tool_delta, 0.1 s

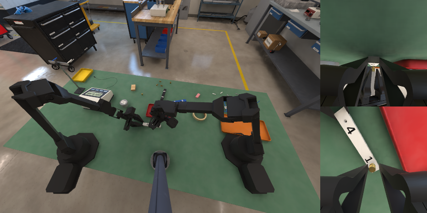R -9 624 299, 1 100 2, 54 -2 84, 21. L -116 643 312, 82 56 -12, 15 -1 99, 19. Head 0 55. Camera 1508, 0 82 57, 100 0 0

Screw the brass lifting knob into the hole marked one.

R500500500500500496500 L500500500500500500495
